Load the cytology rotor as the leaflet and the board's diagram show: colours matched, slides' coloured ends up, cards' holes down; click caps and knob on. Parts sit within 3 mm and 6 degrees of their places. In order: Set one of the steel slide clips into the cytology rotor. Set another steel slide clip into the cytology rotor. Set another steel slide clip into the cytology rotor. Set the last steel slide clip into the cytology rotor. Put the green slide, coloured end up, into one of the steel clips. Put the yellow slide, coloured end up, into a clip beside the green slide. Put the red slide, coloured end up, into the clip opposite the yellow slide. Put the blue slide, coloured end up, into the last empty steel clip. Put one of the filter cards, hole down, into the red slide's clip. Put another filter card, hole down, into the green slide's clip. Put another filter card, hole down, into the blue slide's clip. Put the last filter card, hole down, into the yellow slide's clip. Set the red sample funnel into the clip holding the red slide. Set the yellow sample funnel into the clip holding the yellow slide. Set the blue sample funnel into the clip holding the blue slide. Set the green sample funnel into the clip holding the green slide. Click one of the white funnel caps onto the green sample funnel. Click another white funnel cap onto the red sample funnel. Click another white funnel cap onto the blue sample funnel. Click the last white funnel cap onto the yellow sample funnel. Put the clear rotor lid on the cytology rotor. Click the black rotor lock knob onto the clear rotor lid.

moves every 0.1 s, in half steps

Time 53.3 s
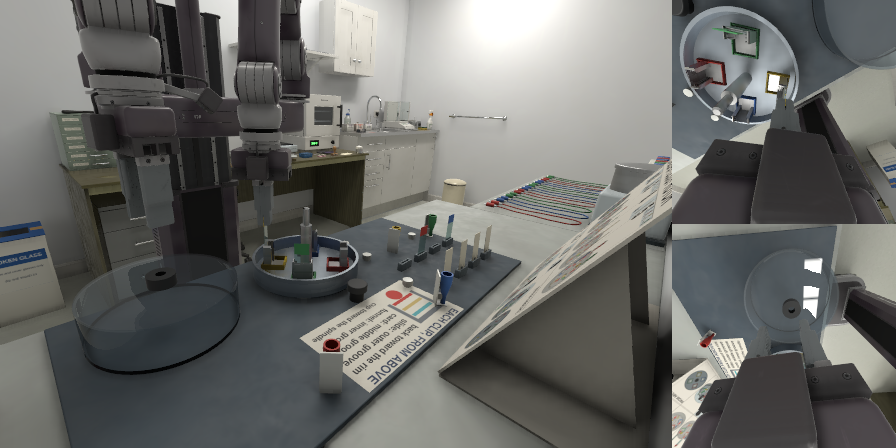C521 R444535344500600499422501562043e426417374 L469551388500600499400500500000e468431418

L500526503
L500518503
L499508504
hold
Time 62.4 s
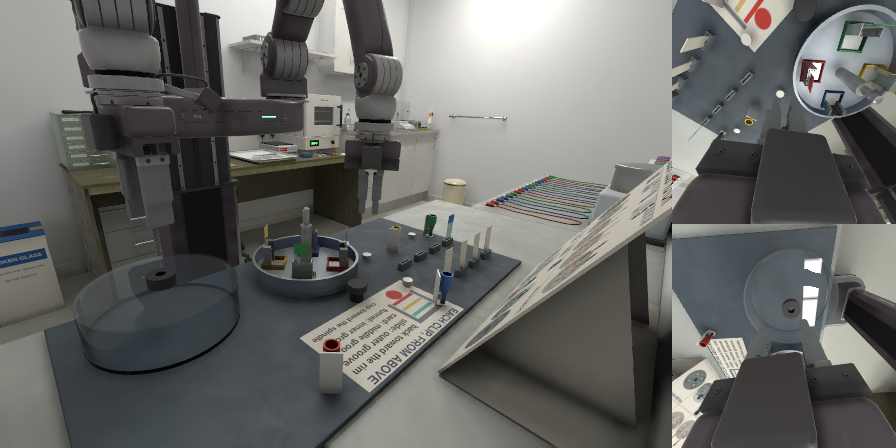C521 R444535344500600499421501562043e426417374 L520545396500600499401500516013e499430427

L607500567500540500505
L609506568500540500500
L609508568501540498500
L609508568500540497500
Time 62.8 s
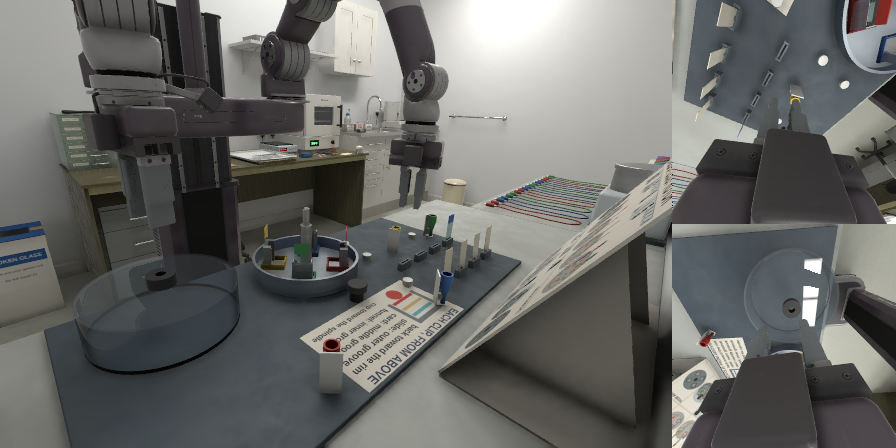C521 R445535344500600499421501562043e426417374 L543547410499600499410500543018e513432437

L609510568500540497500
L609512568500540497500
L599514561501536498500
L580520553501530498500
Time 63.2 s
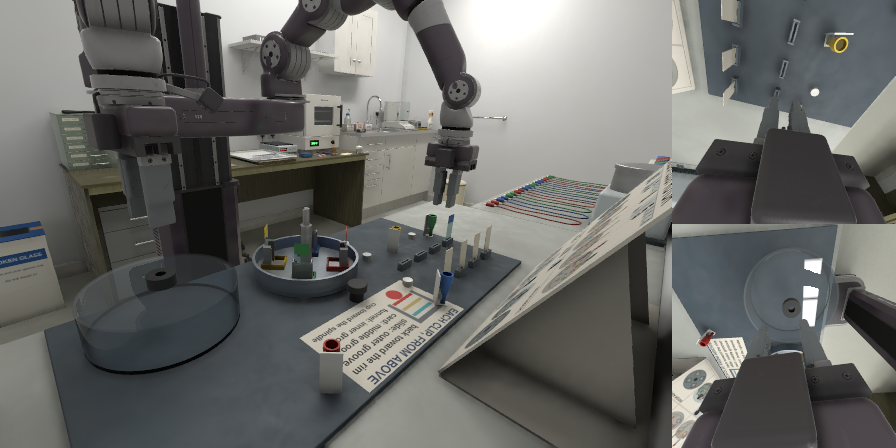C521 R445535344500600499421501562043e426417374 L564549423499600499425500566018e525438446

L555518537500520497500
L524508517
L505500503501502498500
hold
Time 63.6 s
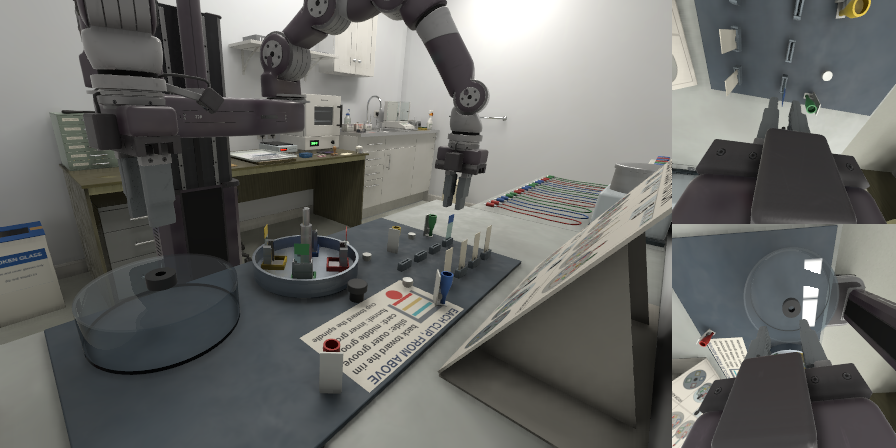C521 R445535344500600499421501562043e426417374 L569551426499600499429500570018e529442449

hold
L500516500500502497500
L500532500
L497538500
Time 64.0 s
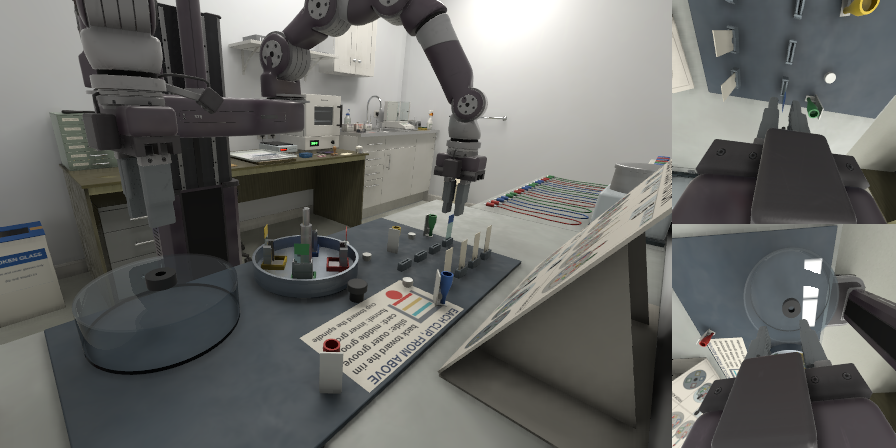C521 R445535344500600499421501562043e426417374 L570556426500600499430501571018e530445448

L497534500
L497520500
hold
L499498502
hold
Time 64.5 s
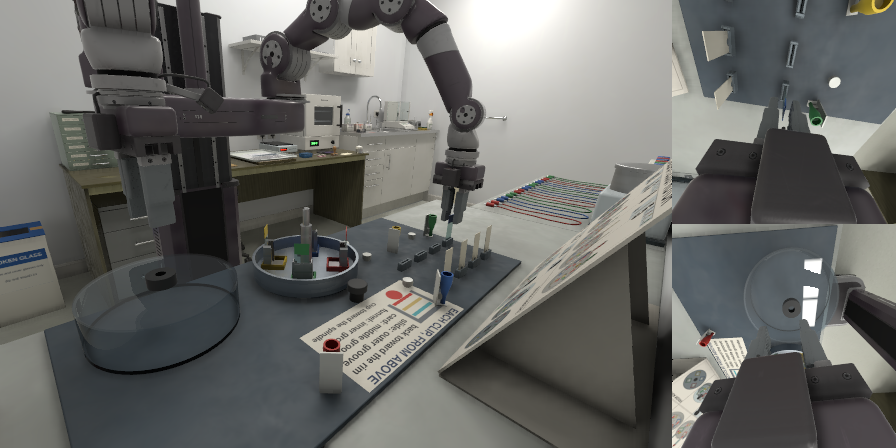C521 R445535344500600499421501562043e426417374 L570560426501600499430501571018e531448448

L499498502500500500482
hold
hold
hold
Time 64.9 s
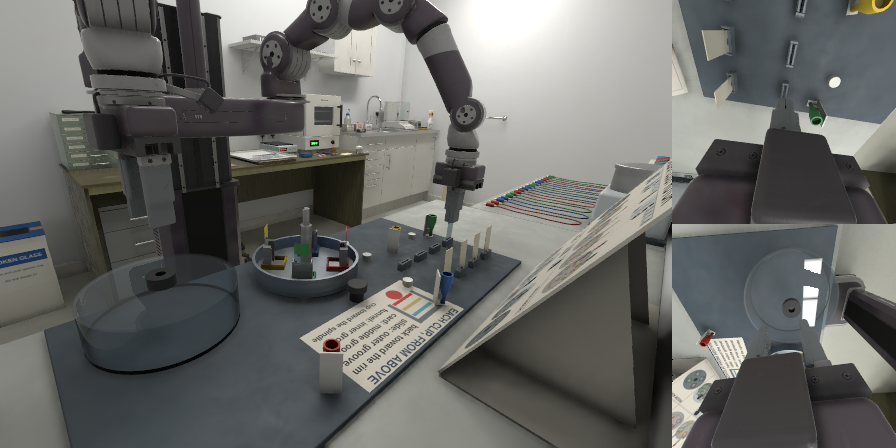C521 R445535344500600499421501562043e426417374 L570560426500600499430501571000e531448448

L497494500
L497470500
L493444500500496500500
L471420496500476500500
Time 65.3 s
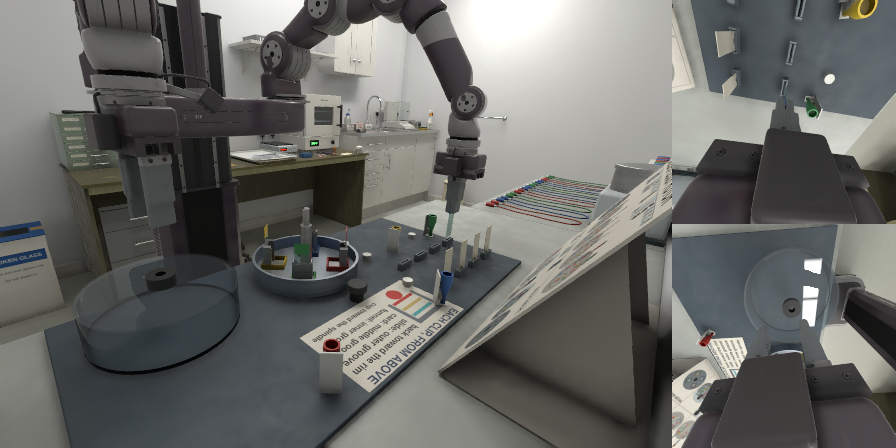C521 R445535344500600499421501562043e426417374 L569552426501600499428501569000e529444448

L442414488500452500500
L409432479500426500500
L385458475502408501500
L374482474500398503500
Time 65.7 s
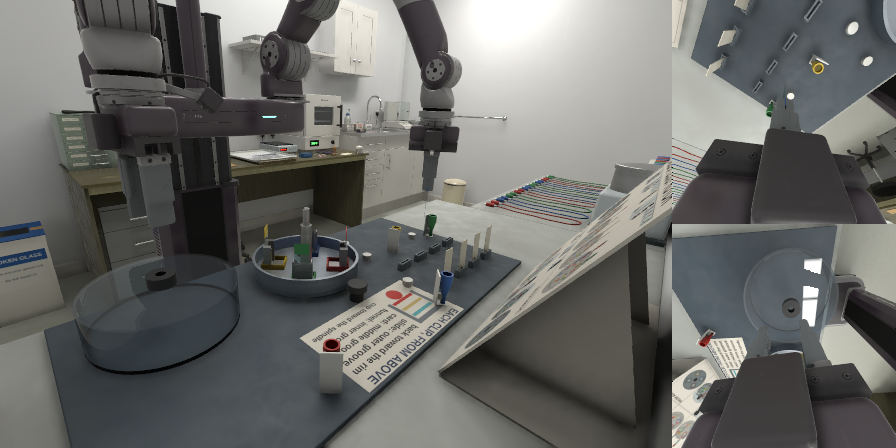C521 R444535344500600499421501562043e426417374 L549540421502600499402502520000e517428447

L374494474499394502500
L371500474499394502500
L371500474500394503500
L371500474499394504500
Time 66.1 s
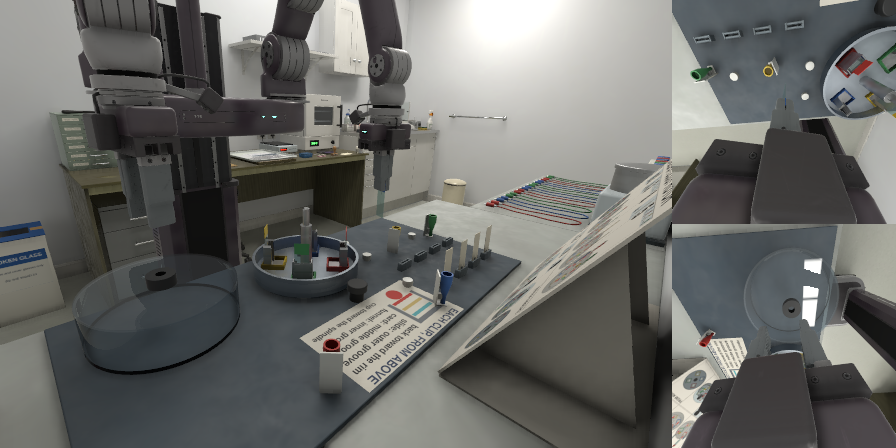C521 R445535344500600499421501562043e426417374 L522540415501600500416501446000e503421441

L373500475498394503500
L373502475499394502500
L375504475499398502500
L391508477499410502500
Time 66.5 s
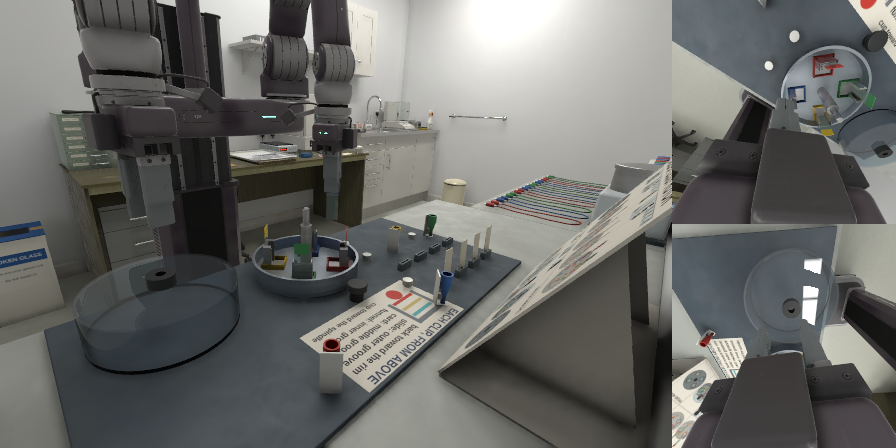C521 R444535344500600499421501562043e426417374 L497540409502600499475500403000e488419435

L414514483498428503500
L450512491498458503500
L481504499
hold
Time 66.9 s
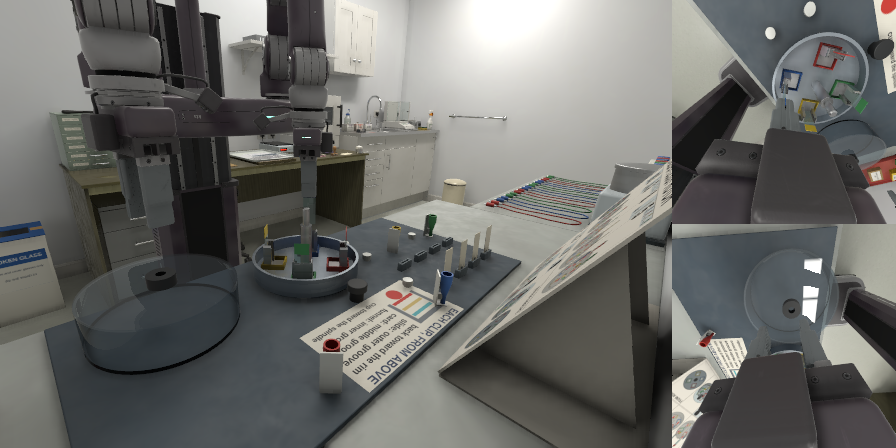C521 R444535344500600499421501562043e426417374 L488542407501600499501499400000e481420431

hold
L500506503
L502514501
L502516501
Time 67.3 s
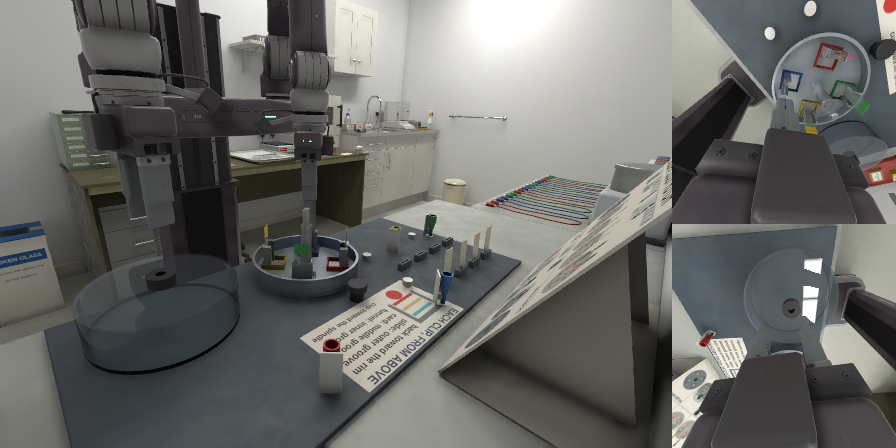C521 R444535344500600499421501562043e426417374 L488544407500600499500499400000e481421431

L500514500
L499514502
L499512502
hold
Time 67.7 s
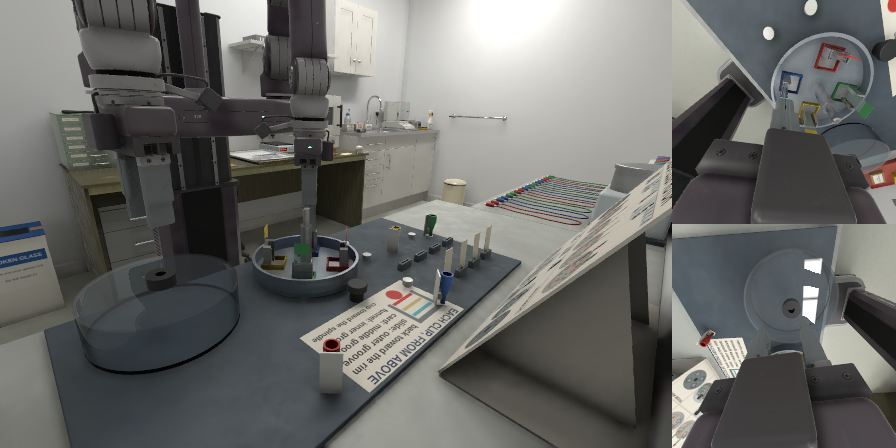C521 R444535344500600499421501562043e426417374 L488546407500600499500499400000e482423429

L500506503
hold
hold
L500496503
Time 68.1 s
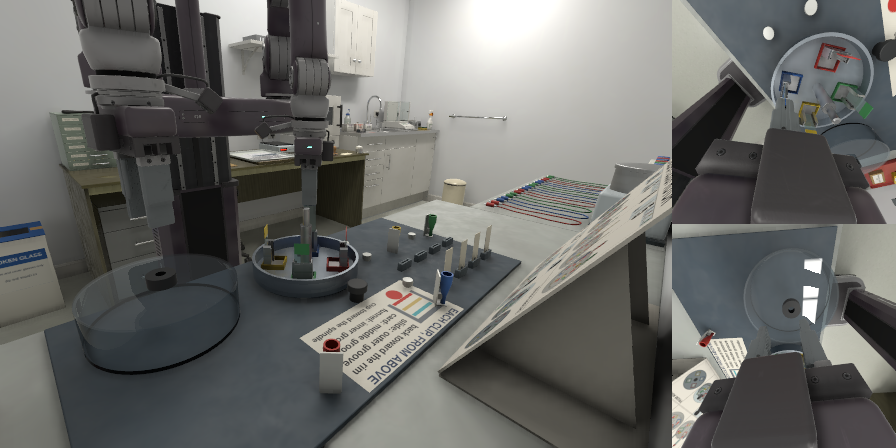C521 R444535344500600499421501562043e426417374 L488546407500600499500499400000e482423429

L500486503
L500478503500500500500
L499476504
L499484504
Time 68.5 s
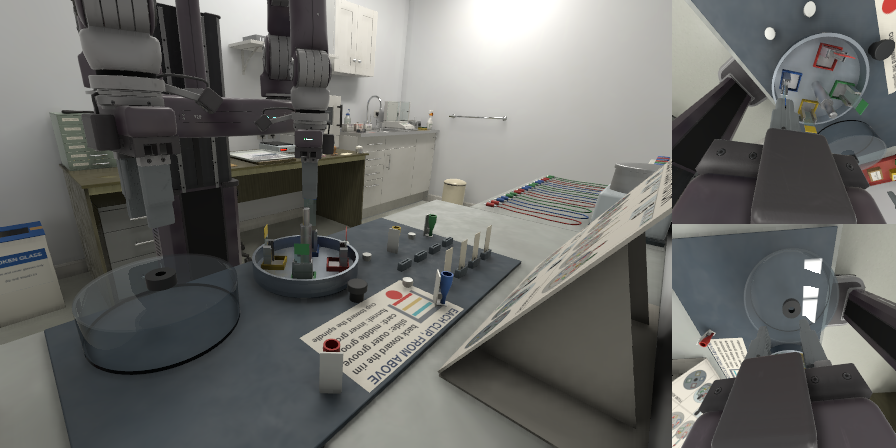C521 R444535344500600499421501562043e426417374 L488543407500600499500499400000e481421431

hold
hold
hold
L499506502
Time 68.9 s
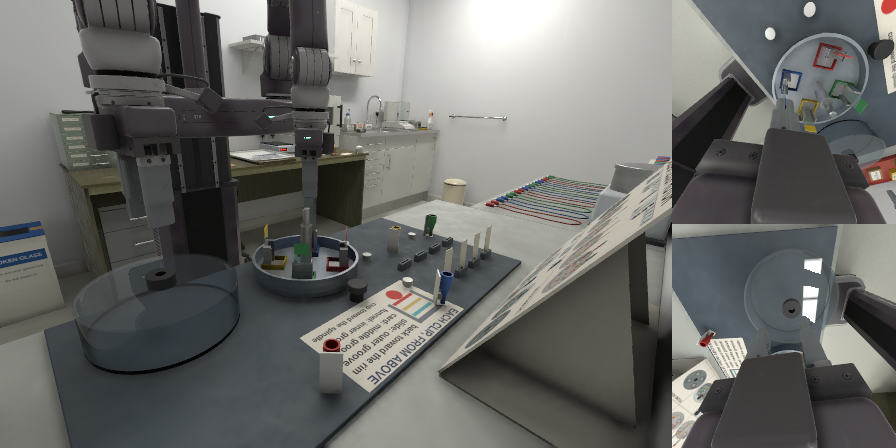C521 R444535344500600499421501562043e426417374 L488542407500600499500499400000e481420431

L498514503
L498516503
L499514502
L499512502
